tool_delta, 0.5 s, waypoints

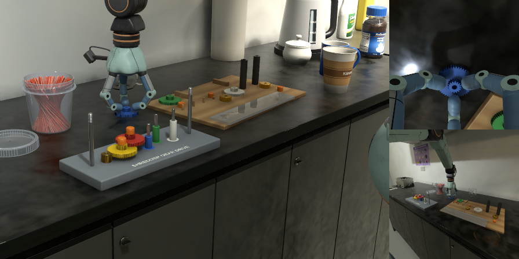R -144 435 1320, -1 100 0, 71 1 70, 25, tips 0 -21 132, 17 10 133, -18 11 133. Base. Camera 447, 1 34 94, 100 -3 0

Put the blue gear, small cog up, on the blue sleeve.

R500500506500500500498t500503500i498499500m502499500 B500500500
